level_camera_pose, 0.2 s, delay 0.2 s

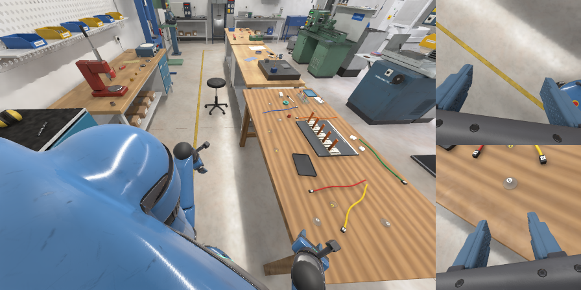R 359 664 114, 56 67 50, 66 0 -75, 52. L -93 638 462, 19 90 39, 46 27 -84, 94. Base. Head 42 47. Camera 772, 0 73 68, 100 0 0
R590666278556567550566500425052 L477659365519590539546527416094 B500500500 E500500

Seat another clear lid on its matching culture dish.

B517569456
